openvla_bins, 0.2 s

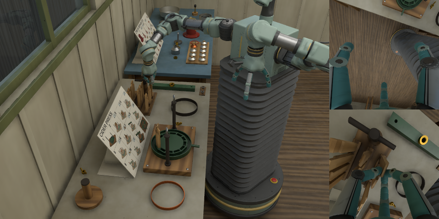R -88 -178 2012, 6 66 75, 99 8 -15, 3, tips 0 -13 146, 2 5 143, -9 6 146. L 349 -95 1313, 3 80 60, -62 -46 64, 142, tips 0 82 147, 71 -41 147, -71 -41 147. Base. Camera 1926, -2 -80 -60

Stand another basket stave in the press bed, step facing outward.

127 98 106 128 128 128 34 128 128 128 127 127 127 128 129 128 128 128 128 128 128 128 255 128 128 128 128 128 128 128 128 128 128 128 128
